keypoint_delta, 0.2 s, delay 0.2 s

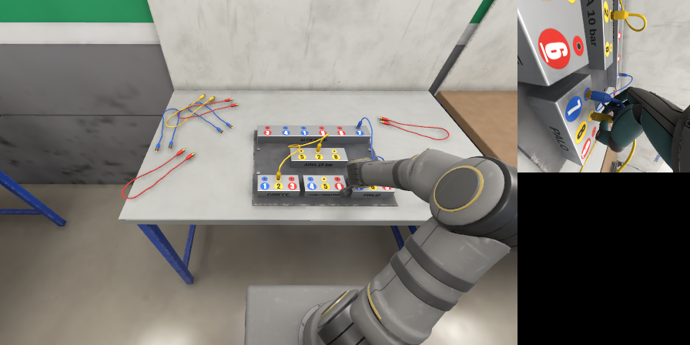R 370 588 478, 68 74 1, 1 -2 100, 1, tips 10 31 89, 15 51 93, 6 38 53. Base. Head 0 50. Camera 650, 0 77 64, 100 0 0

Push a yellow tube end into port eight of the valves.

R501512497499500503499500494t509524482i507473477m500500500 B500500500
